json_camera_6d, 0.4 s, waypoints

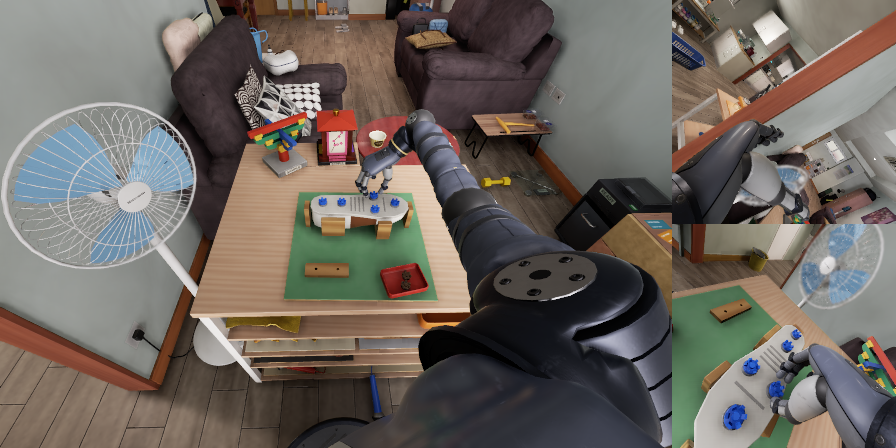R 113 -98 840, 0 66 75, -99 13 -11, 28, tips 15 25 125, 23 68 125, 6 69 125, -10 40 66, -22 39 59. L -581 119 128, 36 -78 51, 93 25 -26, 96, tips 15 12 123, 21 -106 124, 4 -106 125, -13 -107 122, -28 -104 102. Base. Head -37 49. Camera 1467, 0 -66 -75
{"right": {"position": [0.113, -0.098, 0.840], "rotation": [0.172, 0.739, -0.651, -0.985, 0.129, -0.114], "gripper": 0.028, "thumb": [0.015, 0.025, 0.125], "index": [0.023, 0.068, 0.125], "middle": [0.006, 0.069, 0.125], "ring": [-0.010, 0.040, 0.066], "little": [-0.022, 0.039, 0.059]}, "left": {"position": [-0.581, 0.119, 0.128], "rotation": [-0.072, -0.571, -0.818, 0.932, 0.254, -0.259], "gripper": 0.096, "thumb": [0.015, 0.012, 0.123], "index": [0.021, -0.106, 0.124], "middle": [0.004, -0.106, 0.125], "ring": [-0.013, -0.107, 0.122], "little": [-0.028, -0.104, 0.102]}, "base": [0.000, 0.000, 0.000], "head": [-0.648, 0.850]}

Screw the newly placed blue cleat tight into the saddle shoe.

{"right": {"position": [0.113, -0.094, 0.843], "rotation": [0.274, 0.722, -0.636, -0.962, 0.206, -0.181], "gripper": 0.005, "thumb": [0.015, 0.028, 0.124], "index": [0.023, 0.058, 0.126], "middle": [0.006, 0.061, 0.125], "ring": [-0.010, 0.039, 0.066], "little": [-0.021, 0.039, 0.059]}, "left": {"position": [-0.581, 0.120, 0.127], "rotation": [-0.072, -0.570, -0.818, 0.932, 0.255, -0.259], "gripper": 0.096, "thumb": [0.015, 0.012, 0.123], "index": [0.021, -0.106, 0.124], "middle": [0.004, -0.106, 0.125], "ring": [-0.013, -0.107, 0.122], "little": [-0.028, -0.104, 0.102]}, "base": [0.001, 0.000, -0.001], "head": [-0.632, 0.849]}
